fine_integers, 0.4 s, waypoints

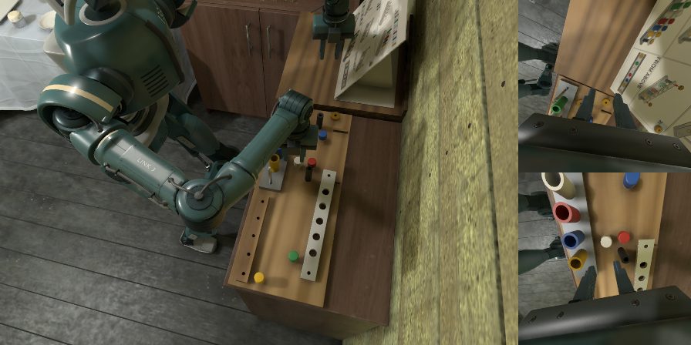R 464 -67 117, 0 0 -100, 99 12 0, 32. L 505 268 181, 0 0 -100, 98 20 0, 32. Base. Camera 543 -554 917, -18 46 -87, 97 24 -7
46427,-6696,11660,20816,23529,-2,3188,50488,26817,18097,19856,24342,-56,3227,0,0,0

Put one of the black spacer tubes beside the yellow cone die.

50776,-7006,10257,20800,23517,37,3188,50490,26817,18094,19856,24341,-63,3226,-8,5,-1
